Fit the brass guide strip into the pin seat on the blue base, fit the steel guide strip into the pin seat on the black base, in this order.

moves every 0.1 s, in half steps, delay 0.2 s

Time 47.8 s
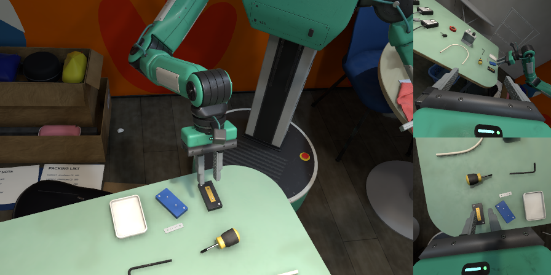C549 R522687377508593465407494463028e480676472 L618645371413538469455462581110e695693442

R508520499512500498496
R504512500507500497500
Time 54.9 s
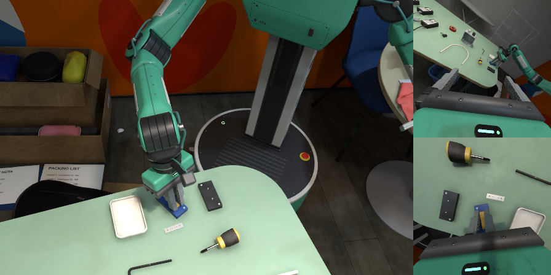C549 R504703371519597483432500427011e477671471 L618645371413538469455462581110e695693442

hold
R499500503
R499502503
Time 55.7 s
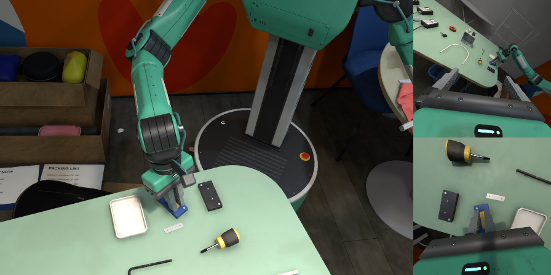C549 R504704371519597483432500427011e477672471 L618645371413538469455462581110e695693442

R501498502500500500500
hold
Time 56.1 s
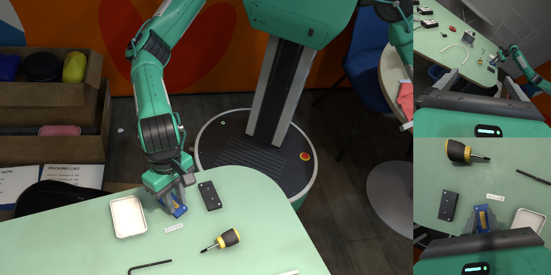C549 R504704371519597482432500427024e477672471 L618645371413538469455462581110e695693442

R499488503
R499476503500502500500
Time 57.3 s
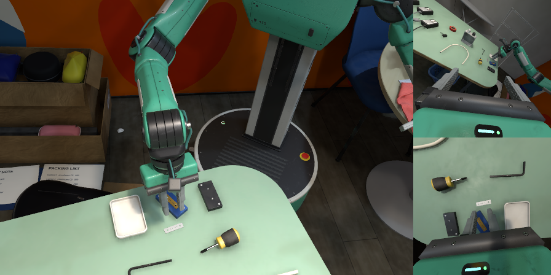C549 R502695363509597476406500466024e481666466 L618645371413538469455462581110e695693442

R496498501500536500500
R499500503500536500500
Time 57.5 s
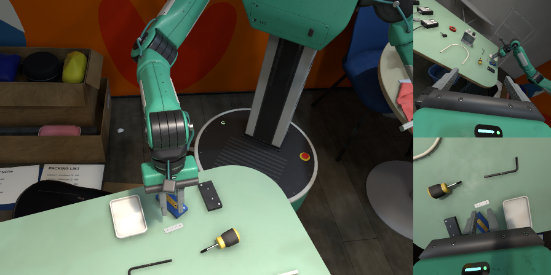C549 R501695363505597475402500480024e481667466 L618645371413538469455462581110e695693442

R499498503500536500500
R497498503500536500500
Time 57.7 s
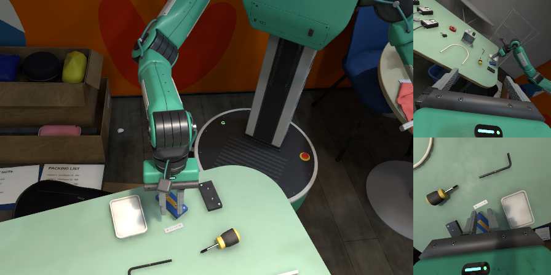C549 R501695363502597474400500493024e482667466 L618645371413538469455462581110e695693442

R497498503500536500500
R497498503500536500500
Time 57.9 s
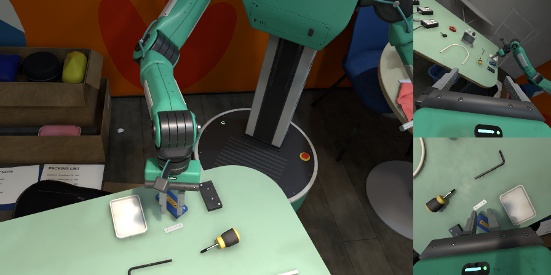C549 R501695363498597474400500507024e483668465 L618645371413538469455462581110e695693442

R497498503500536500500e503488492
R497498503502536499500
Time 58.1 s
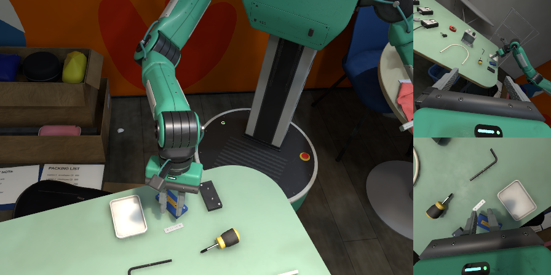C549 R501695363495596474402500521024e484668465 L618645371413538469455462581110e695693442

R495498504502536499500e503484492
R497498503500536500500e499480492
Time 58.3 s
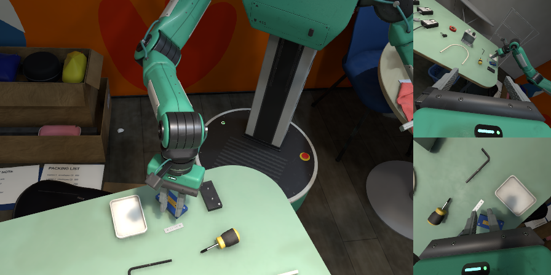C549 R500695363491597476406500535024e484666464 L618645371413538469455462581110e695693442

R497496503500536500500e498476490
R498498505500536500500e502476489
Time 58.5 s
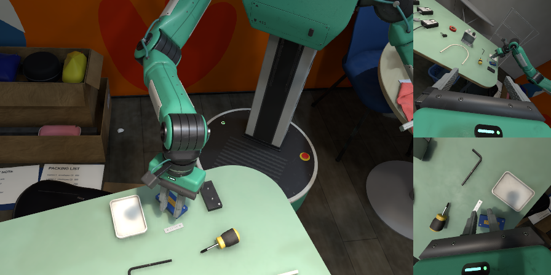C549 R500695363488597477412500547024e483665464 L618645371413538469455462581110e695693442

R497498503500536500500
R498498501500536500500
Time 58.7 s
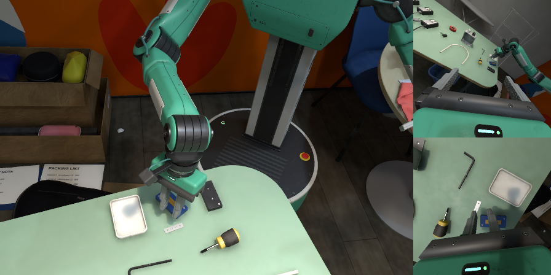C549 R500695363485597479420500559024e483662463 L618645371413538469455462581110e695693442

R499498496502536499500e521480483
R494496489502536499500e522466479
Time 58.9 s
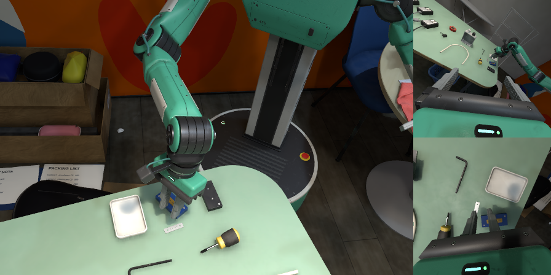C549 R500695363482597481429500570024e485661462 L618645371413538469455462581110e695693442

R491496482500534500500e532464473
R494498479500532500500
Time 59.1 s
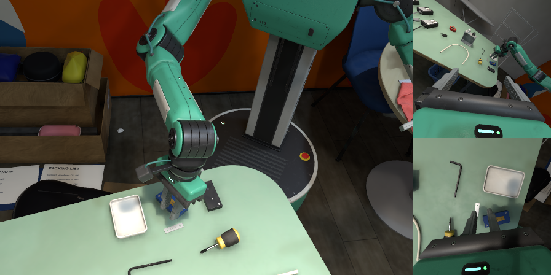C549 R499695361480597485439500579024e487658460 L618645371413538469455462581110e695693442

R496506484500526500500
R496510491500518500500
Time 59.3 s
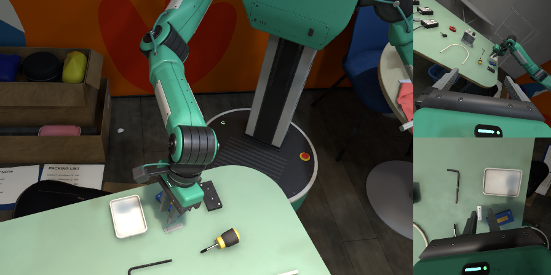C549 R498695358478597487450500586024e491654457 L618645371413538469455462581110e695693442

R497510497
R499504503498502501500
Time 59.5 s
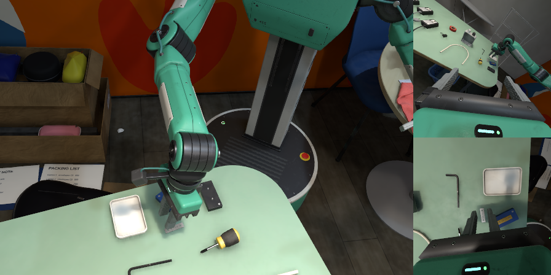C549 R498696357477597489456500590024e494653455 L618645371413538469455462581110e695693442

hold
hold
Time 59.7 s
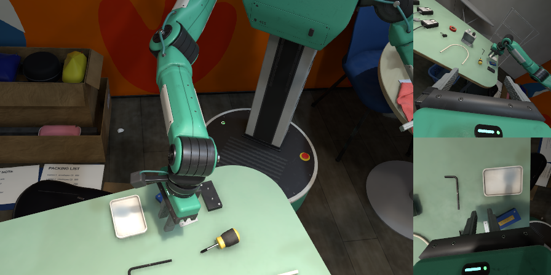C549 R498697357477597489457500590024e494653455 L618645371413538469455462581110e695693442

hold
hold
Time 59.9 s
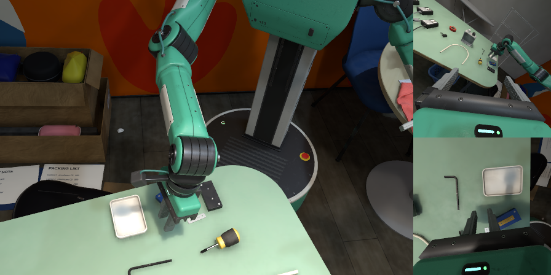C549 R498697357477597489457500590024e494653455 L618645371413538469455462581110e695693442

hold
R509496507
R520494514500498500497
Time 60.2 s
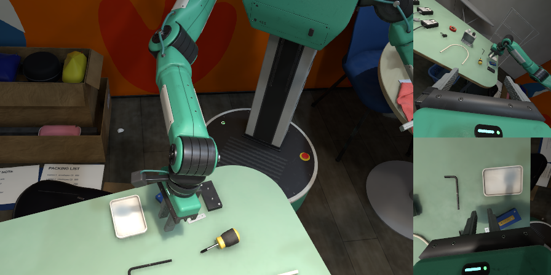C549 R498697357477597489457500590024e494653455 L618645371413538469455462581110e695693442

R536492523
R547488527500498500497e489502504
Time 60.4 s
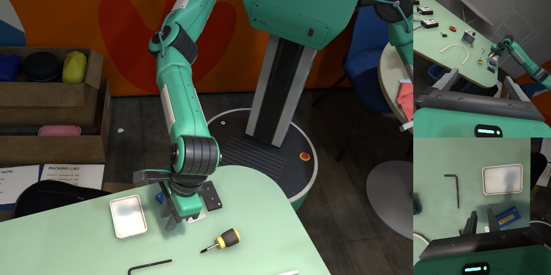C549 R500697358477597489456500590023e494654456 L618645371413538469455462581110e695693442

R547488527500496500500
R541492525
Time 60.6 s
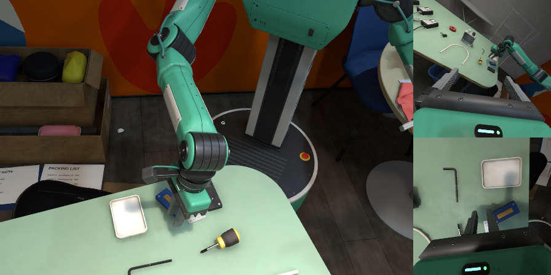C549 R506696361476596488456500590020e492656457 L618645371413538469455462581110e695693442

R533498520501498497500
R523504515
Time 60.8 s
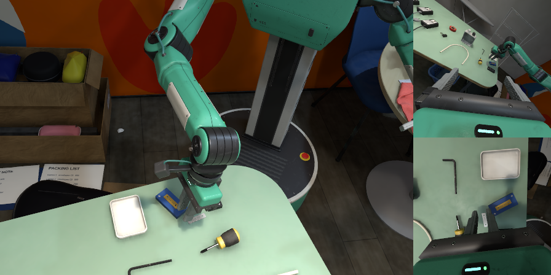C549 R510695363476596488455500589020e491657457 L618645371413538469455462581110e695693442

R512508510500498500500
R505510507
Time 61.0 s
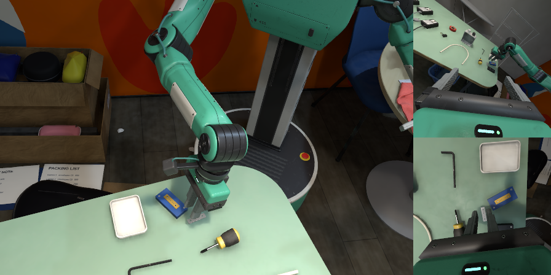C549 R513696365477597488454500589020e491658458 L618645371413538469455462581110e695693442

R501506504
R499502503
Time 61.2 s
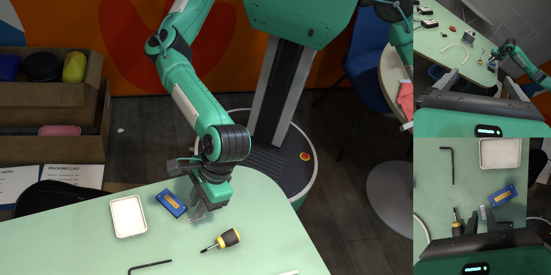C549 R514697365477597488453500588020e491659458 L618645371413538469455462581110e695693442

R499500503
hold
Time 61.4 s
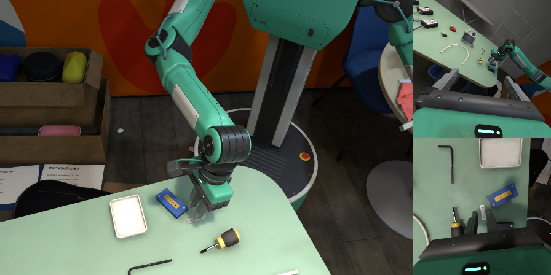C549 R514698365477597488453500588020e491659458 L618645371413538469455462581110e695693442

hold
hold
hold
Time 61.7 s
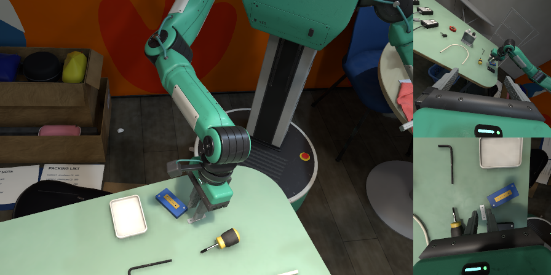C549 R514698365477597488453500588020e491659458 L618645371413538469455462581110e695693442

R499506503
R499518503
R499528503
R499532503
